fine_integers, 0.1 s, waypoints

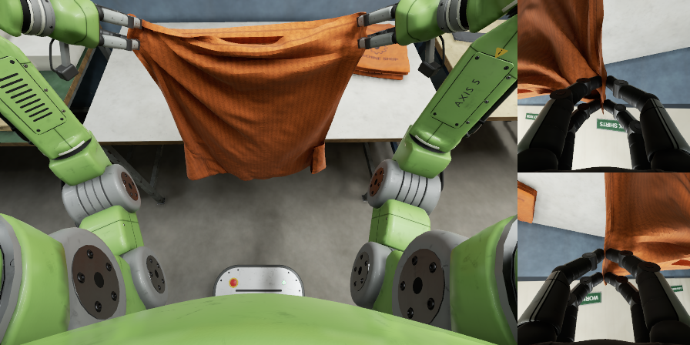R 555 -214 490, 69 38 -62, -48 87 0, 0, tips 18 -5 148, 18 10 148, -18 7 148, -18 -8 148. L 549 249 490, 70 -36 -62, 46 89 0, 0, tips 19 8 148, 18 -8 149, -18 -10 148, -18 6 148. Base. Head 0 63. Camera 97 0 778, 45 0 -89, 0 -100 0
55501,-21377,48968,-5623,21791,2753,0,1835,-483,14826,1842,993,14817,-1842,724,14785,-1842,-758,14779,54870,24936,49031,5297,21849,-2551,0,1905,778,14801,1842,-816,14877,-1842,-1024,14809,-1842,599,14849,0,0,0,-7,11007

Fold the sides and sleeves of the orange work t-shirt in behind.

55460,-21352,48958,-5625,21806,2737,0,1869,1561,13739,1842,-1864,13337,-1842,-1913,13275,-1842,1881,13275,54813,24984,49138,5309,21860,-2528,0,1867,-1262,13786,1842,2202,13168,-1842,1661,13332,-1842,-2251,13189,38,-9,0,-7,10999
